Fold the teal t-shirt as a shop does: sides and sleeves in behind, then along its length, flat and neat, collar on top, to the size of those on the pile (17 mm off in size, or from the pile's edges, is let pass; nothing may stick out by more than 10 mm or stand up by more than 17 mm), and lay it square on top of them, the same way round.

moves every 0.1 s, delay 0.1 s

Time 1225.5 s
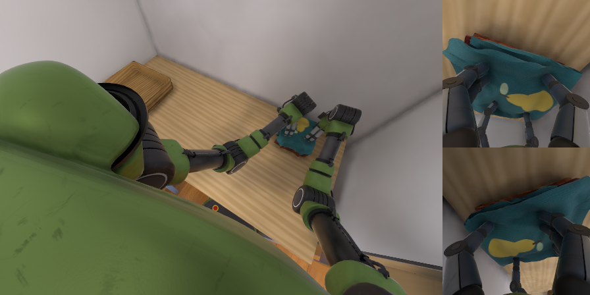C563 R621669356488599507434498425076t500453645i512546647m488547646e579638265 L594669367512599494534501594089t500554646i512448647m488448647e511636308

Rt500496500i500505500
Rm500499500
Lt500499499
Rt500497500 Li500498499
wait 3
Lt500500501i500498500
hold
hold
R499500500 L499499500
R499499500 L499498500
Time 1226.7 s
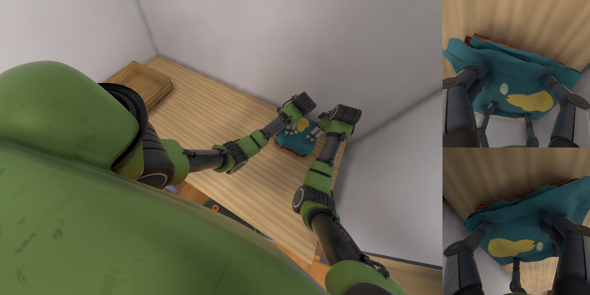C563 R621669356488599507434498425080t500451645i512548647m488548646e579638265 L593669367512599494534502594089t500554646i512447646m488448647e511636308

R499496500 L499495500
R498493499i500502500 L499492500i500498501
R498490499 L499489499
R499488500t500499500 L499487499499500499500i500500501
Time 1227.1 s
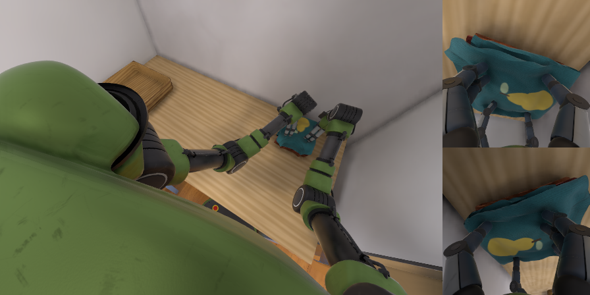C563 R620667356488599507434497425082t500449646i512550647m488548646e579638265 L593668367512599494534502594089t500553646i512446647m488448647e511636308

R499488500t500502500i500498500m500498500 L499487499i500502500
R500488500t500507500i500495500m500495500 L499487500t500498500i500501500m500501500
R499489499t500510500i500492500m500493500 L499488500t500494500i500504500m500504500
R499489499t500499500i500499500m500501500 L500488500t500501500i500501500m500499500
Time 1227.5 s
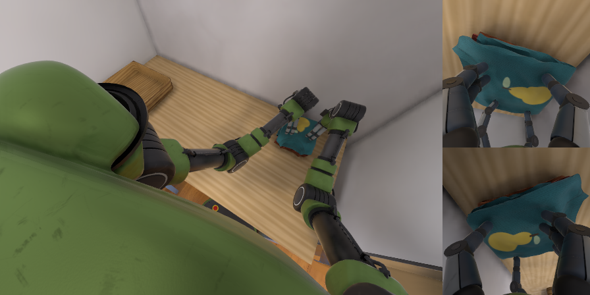C563 R620663356488599507435497424076t500453646i512547647m488545646e579637266 L593663367513599493534502594088t500552646i512447647m488449647e512635308

R499491499t500496500i500502500m500504500 L499491499
L499494499
R499496500 L499497499
hold
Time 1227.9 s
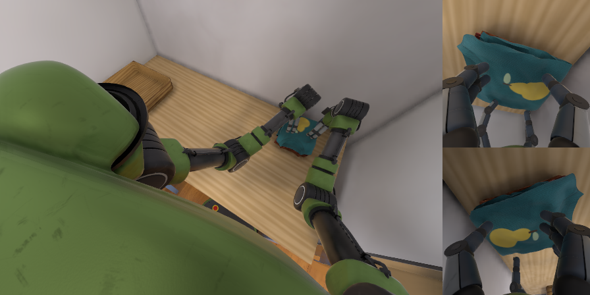C563 R620661356488599507435497424079t500451646i512547647m488547646e580637267 L593661367513599493534502594088t500553646i512448647m488448647e512635309

hold
hold
R500499499t500504500i500496500m500495500 L499499500t500497500i500503500m500503500
R500498500t500512500i500488500m500488500 L499498501t500489500i500511500m500511500
R501496501i500488500m500488500 L500496503t500489500
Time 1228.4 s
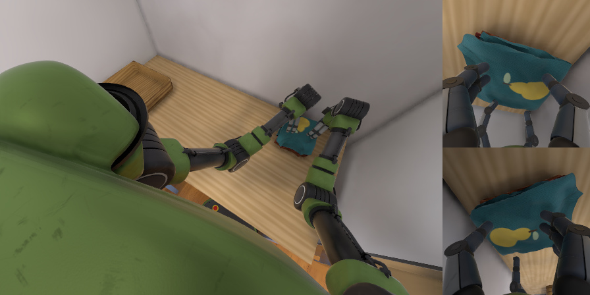C563 R620661356488599507435497424076t500453646i512546647m488546646e580636267 L593661367513599493534502594086t500552646i512449647m488449647e512635309

R502494502t500512500i500488500m500488500 L500494505500499500500t500489500i500511500m500511500
R504492503500501500500t500512500i500488500m500488500 L501492508500498500500t500489500i500511500m500511500
R505491504t500512500i500488500m500488500 L501490510t500488500i500512500m500512500
R505490505499502500500t500503500i500497500m500498500 L501490510500498501500t500488500i500512500m500512500
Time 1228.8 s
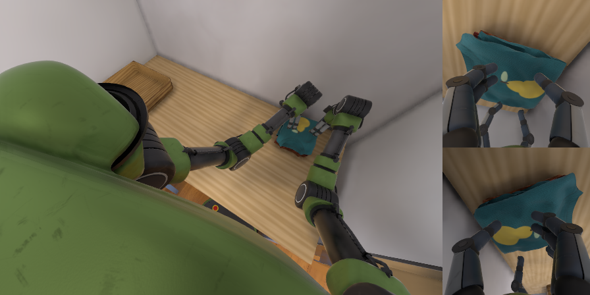C563 R622658358488599507434497425041t500470646i512529647m488529647e581635269 L594658369513599493532502595053t500536646i512465647m488465647e514633311

R505490505t500511497i500492498m500492498 L501490510499497501500t500489500i500512500m500512500
R505490505500502500500t500502500i500498500m500499500 L501490510t500493499i500506499m500506499
R505490504t500510497i500492498m500493498 L501490511500497500500i500504499m500504499
R505490504500501500500t500499501i500499501m500499501 L501490510500498500500t500494498i500505498m500505498
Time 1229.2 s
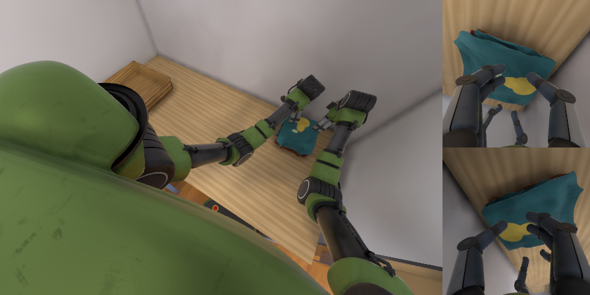C563 R624656359488599507433496426031t500476645i512524646m488525646e582632271 L594656373512599493530504595034t500526645i512475647m488475647e516630313

R506489505500501500500t500504500i500497500m500497500 L501489510500497500500t500488497i500510498m500510498
R506490505t500508498i500494499m500494499 L501490510t500499500i500501500m500501500
R506490505500502500500t500498501i500501501m500500501 L501489511500497500500t500504501i500498501m500498501
R505490505i500503501m500502501 L501490511t500506502
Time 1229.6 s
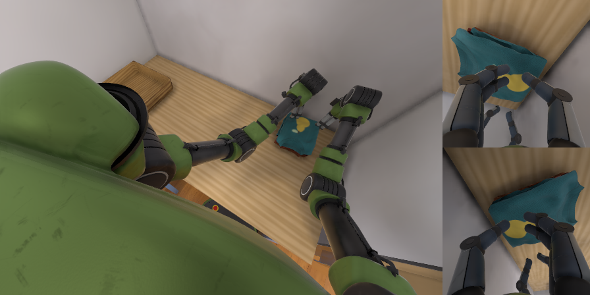C563 R626652361487599507432496427020t500483644i512519646m488520645e584630273 L595652377512599493527504596022t500519644i512480645m488480645e518627315

R505490504i500504501 L501490510500497500500
R504490504500501500500 L501491509
R504491503 L501492507500498500500
R502494502500501500500 L500494505
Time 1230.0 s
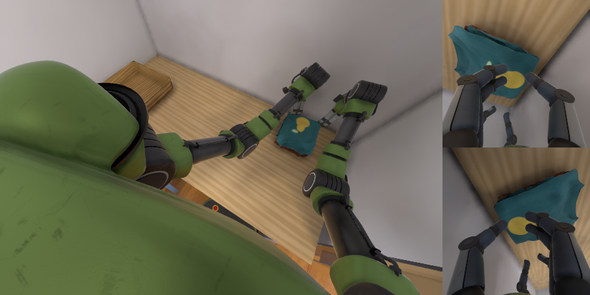C563 R628649363487599507431496428029t500477646i512523647m488523647e585627275 L596649380512599493524504597029t500524645i512478646m488477646e519623318

R501496501 L500496503500499500500
L499498501
hold
hold
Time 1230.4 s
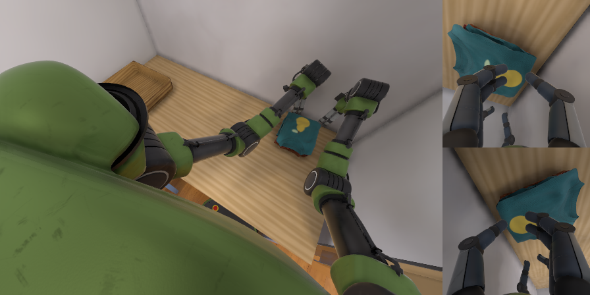C563 R628648363487599507430496429029t500476646i512523647m488523647e586626276 L596648382512599493523504597029t500524645i512478646m488477646e520622319

Rt500496500i500504500m500504500
Rt500487500i500512500m500512500 L498499499
R498499500499500501500t500480500i500520500m500520500 L496499499
R496500500499499501500t500475500i500525500m500525500 L494500499
R494500500498498502500t500473500i500527500m500527500 L492500499500499499500
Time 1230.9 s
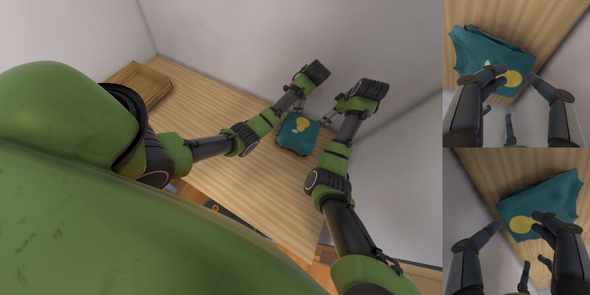C563 R628648364487599506430495429058t500461646i512537647m488537647e586625276 L595648382512599493523504597029t500524645i512478646m488477646e520622319

R492501500498498503500t500475500i500528500m500528500 L490501499499499499500
R490501500497497504500t500478499i500523499m500523499 L488501499499498498500
R489501501497497505500m500513499 L486501499
R489501501497496505500m500506499 L485501499499498498500
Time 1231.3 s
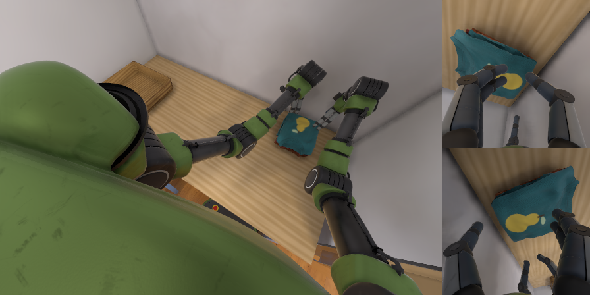C563 R626649364483598503433490427121t500431646i512569647m488569647e586624277 L592648381514599492521504598029t500524645i512477646m488477646e518624319

R489501501497497505500 L484501499
R488501501497497505500m500501500 L485501499499498498500
R488501500497497506500 L485502499
R488501501497496506500 L485502499499499498500
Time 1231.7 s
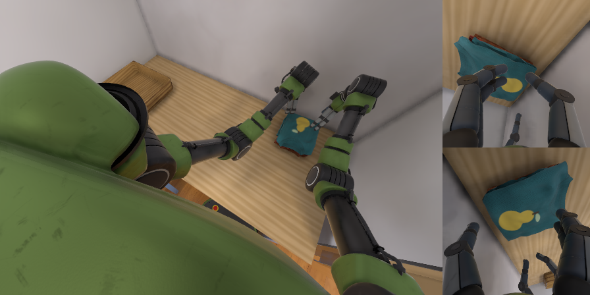C563 R621649364476597498437483424126t500427645i512572647m488572647e587622279 L587649381516598492519505598029t500524645i512477646m488477646e513629318

R489501501497496505500 L485502499499499498500
R489502502498497504500 L485502498498498498500
R490503503498498503500 L486502497
R490505505 L486503495499499499500
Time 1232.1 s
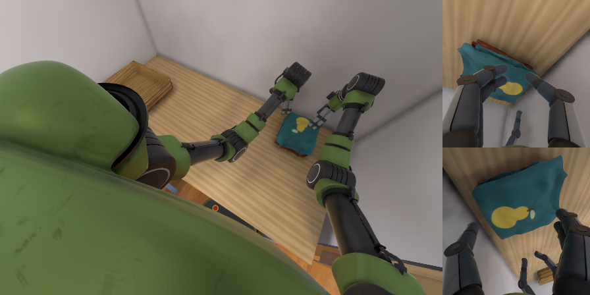C563 R618650365471596494441477423126t500427645i512572647m488572647e587620281 L582650381518598491518506598029t500524645i512477646m488477646e511631317

R491506506 L487504494499499498500
R491507507500500501500 L487505493
R492507507 L488505492498499498500
R492507508 L488504492
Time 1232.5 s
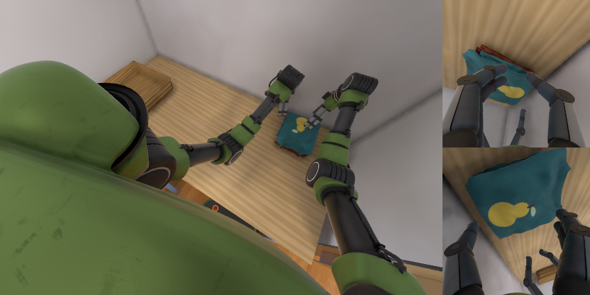C563 R615653367470595493442475423126t500427645i512572647m488572647e586619282 L578652379520597490517507598029t500524645i512477646m488477646e507635316

R492507508 L488505492499499498500
R492507508 L488504492499499498500
R492507507 L488505492
R492506507 L489504493499499499500
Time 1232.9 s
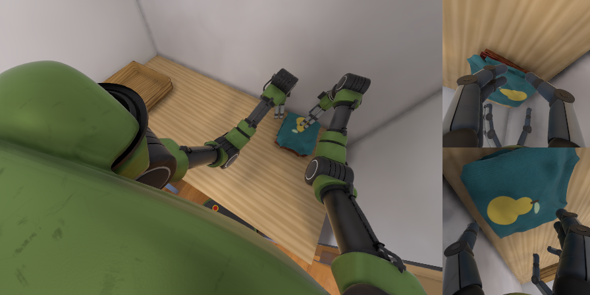C563 R613655371469595493442475423126t500427645i512572647m488572647e585618284 L574654377523597488516508598029t500524645i512477646m488477646e503638313

R493506506 L490504494499499499500
R495504505 L492503495499499499500
R496503503 L494502496
R497501502 L496501497
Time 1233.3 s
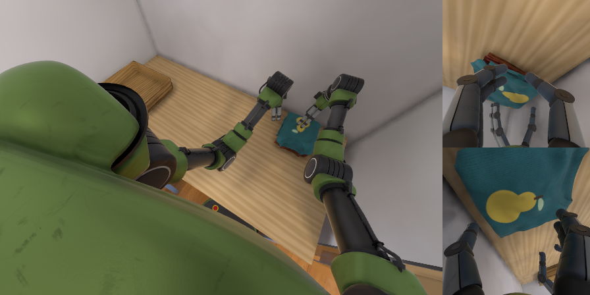C563 R611658373469595493442475423126t500427645i512572647m488572647e584617285 L571655375524596488515509598029t500524645i512477646m488477646e500641311

hold
hold
R499499499 L499500499
hold
hold
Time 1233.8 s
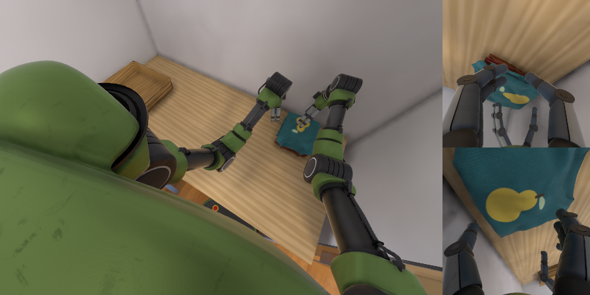C563 R610658374469595493442475423126t500427645i512572647m488572647e584617285 L571655374524596487515509598029t500524645i512477646m488477646e500641311

hold
R500500499
R500501499
R500503499
R499504499
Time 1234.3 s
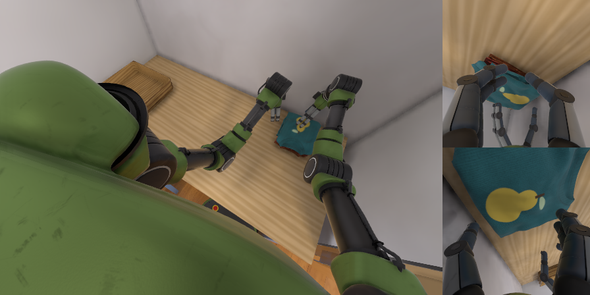C563 R610658374469595493442475423126t500427645i512572647m488572647e584617285 L571656374524596487515509598029t500524645i512477646m488477646e500641311

R499507499
R499508499
R499509498
R500510498
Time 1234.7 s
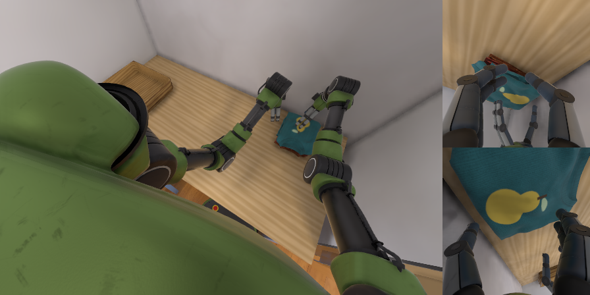C563 R610661374469595493442475423126t500427645i512572647m488572647e583617285 L571656374524596487515509598029t500524645i512477646m488477646e500641311

R500510499501499500500
R500510499
R499509499
R499509498
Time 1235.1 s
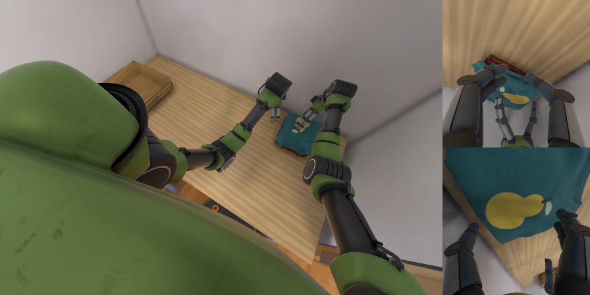C563 R610665374469595493442476422126t500427645i512572647m488572647e583618284 L571656374524596487515509598029t500524645i512477646m488477646e500641311

R498506496
R496504493
R495501491
R494499490
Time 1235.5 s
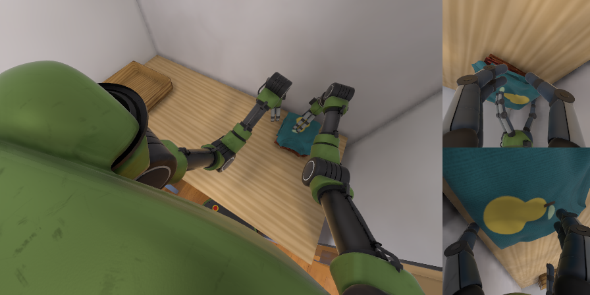C563 R610667373469595493442476422126t500427645i512572647m488572647e583620283 L571656374524596487515509598029t500524645i512477646m488477646e500641311

R495499491
R496499492
hold
R498499496
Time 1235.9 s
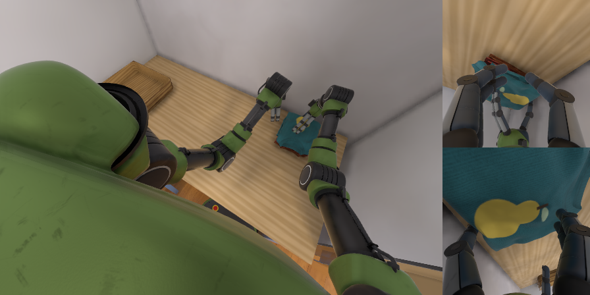C563 R608667370469595494442476422126t500427645i512572647m488572647e582623281 L571656374524596487515509598029t500524645i512477646m488477646e500641311

hold
hold
hold
R499500498
hold
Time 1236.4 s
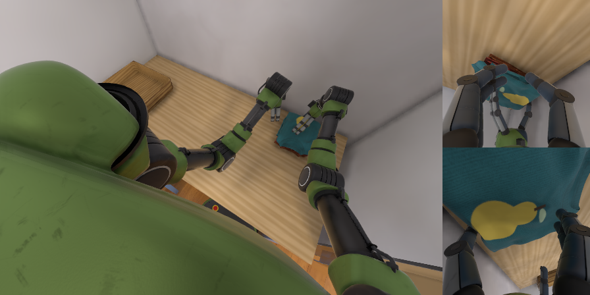C563 R608667369469595493442476422126t500427645i512572647m488572647e581624280 L571656375524596487515509598029t500524645i512477646m488477646e500641311

R498500497
R498500496500501500500
R497500496
R498500496
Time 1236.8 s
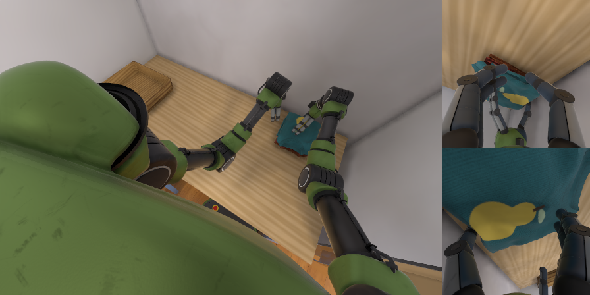C563 R607667369469595494442476422126t500427645i512572647m488572647e581625280 L571656374524596487515509598029t500524645i512477646m488477646e500641311

hold
Rt500501501
hold
R500499500t500502501
R501499502
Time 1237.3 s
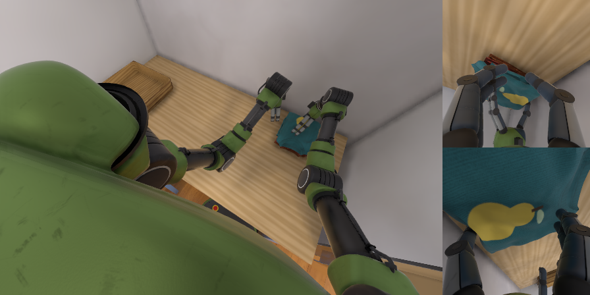C563 R607667368469595494442476422126t500425645i512572647m488572647e581625279 L571656375524596487515509598029t500524645i512477646m488477646e500641311

R502500504t500503501
R503500506
R504499508
R505498509t500499500
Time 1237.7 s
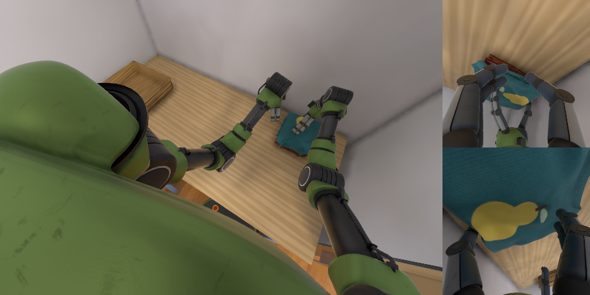C563 R608668370469595493442476422126t500428646i512572647m488572647e581624280 L571656375524596487515509598029t500524645i512477646m488477646e500641311

R505498508
R506499505
R507499502
R508499498
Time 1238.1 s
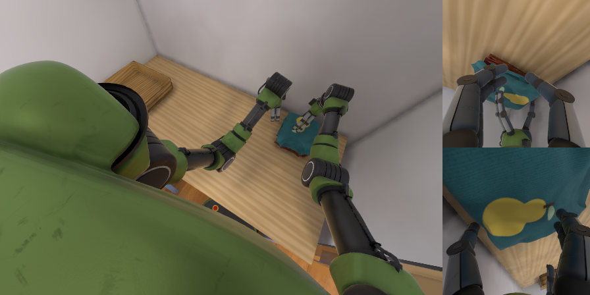C563 R610668373469595493442476422126t500427646i512572647m488572647e583620283 L571656374524596487515509598029t500524645i512477646m488477646e500641311

R509498496
R510498494
R510498493
R509499493
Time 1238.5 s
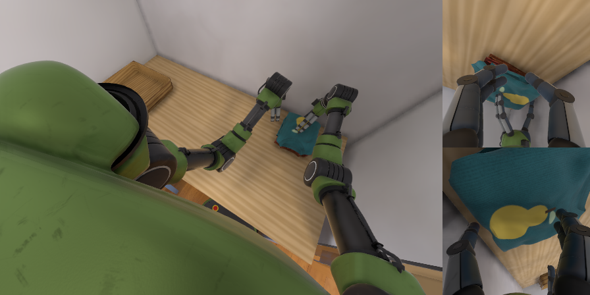C563 R613667372469595494442476422126t500427646i512572647m488572647e584619283 L571656374524596487515509598029t500524645i512477646m488477646e500641311

R509499494
R508499494
R507498495
R505498496
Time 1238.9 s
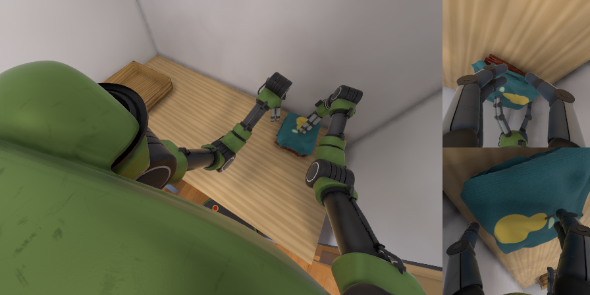C563 R617667370469595494442476422126t500427646i512572647m488572647e586620282 L571656374524596487515509598029t500524645i512477646m488477646e500641311

hold
R501499498
hold
hold
hold
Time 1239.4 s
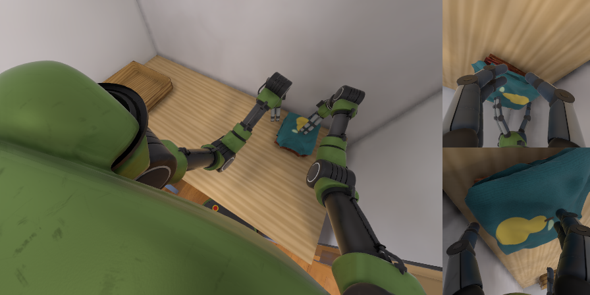C563 R618667369469595494442476422126t500427646i512572647m488572647e587620281 L571656374524596487515509598029t500524645i512477646m488477646e500641311

R500499498
R500499497
R500499495
R499499493
R498499492
R496499492
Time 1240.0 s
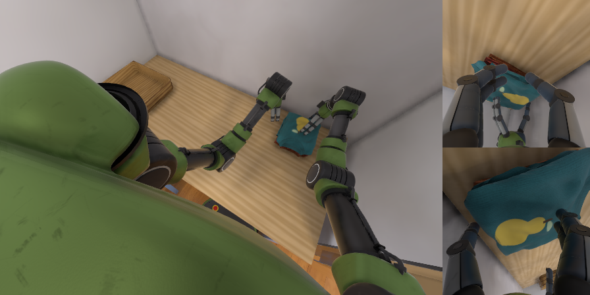C563 R618667368469595494442476422126t500427646i512572647m488572647e587621281 L571656374524596487515509598029t500524645i512477646m488477646e500641311

R495499492
R495499491
R496500493
R497499495
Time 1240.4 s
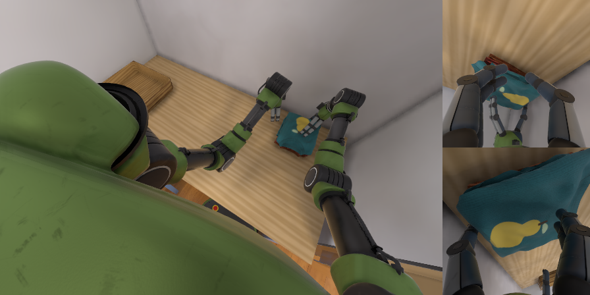C563 R617667365469595494442476422126t500427646i512572647m488572647e585624278 L571656374524596487515509598029t500524645i512477646m488477646e500641311

hold
hold
hold
R500499500
R501499502
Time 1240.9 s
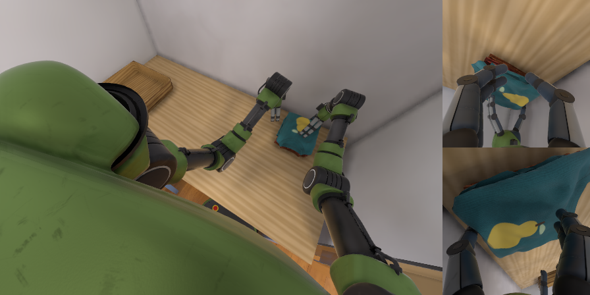C563 R616667364469595494442476422126t500427646i512572647m488572647e585625278 L571656375524596487515509598029t500524645i512477646m488477646e500641311

R503499504
R504499507
R504499510
R499499511
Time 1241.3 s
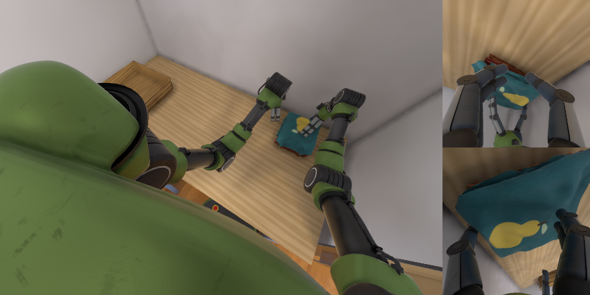C563 R617667366469595493442476423126t500427646i512572647m488572647e586623279 L571656375524596487515509598029t500524645i512477646m488477646e500641311

R493499510
R488499509
R485499508
R484499507
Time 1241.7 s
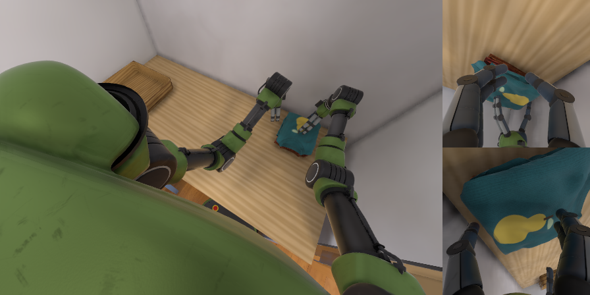C563 R616667370469595493442476422126t500427646i512572647m488572647e586620282 L571656374524596487515509598029t500524645i512477646m488477646e499641311

R483499507
R484499507
R484499507
R484499508
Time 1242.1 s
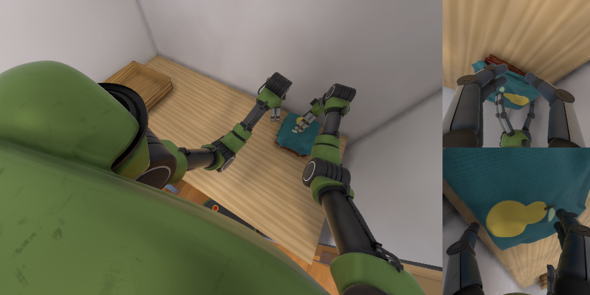C563 R611667373469595494442476422126t500427646i512572647m488572647e583619283 L571656374524596487515509598029t500524645i512477646m488477646e500641311

R484499508
R484499507
R484499507
R484499506
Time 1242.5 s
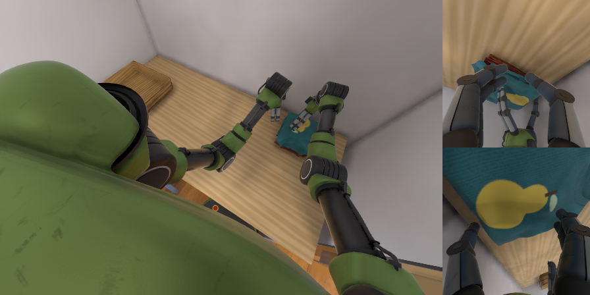C563 R605667376469595494442476423126t500427646i512572647m488572647e580618285 L571656374524596487515509598029t500524645i512477646m488477646e500641311

R485499504
R487499498
R490499492
R493499490
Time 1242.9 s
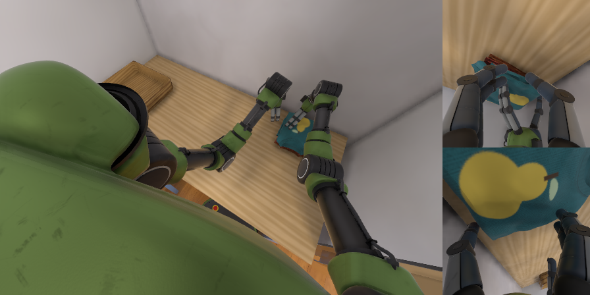C563 R600667377469595494442476423126t500427646i512572647m488572647e579619286 L571656374524596487515509598029t500524645i512477646m488477646e500641311

R495499490
R496499493
R498499495
hold
